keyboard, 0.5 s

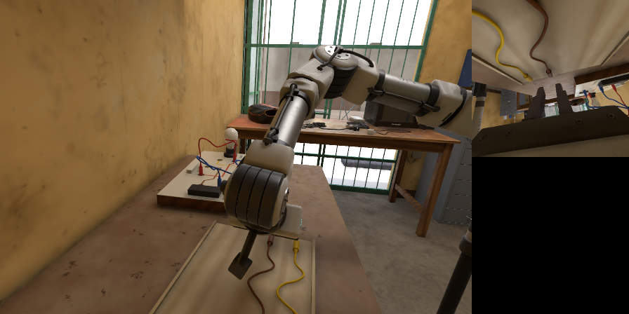R 77 288 433, 21 67 71, -95 -1 30, 22. Base. Camera 360, 1 31 95, 100 -3 0

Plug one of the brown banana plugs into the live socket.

> d7 f34 w30 q1 x3
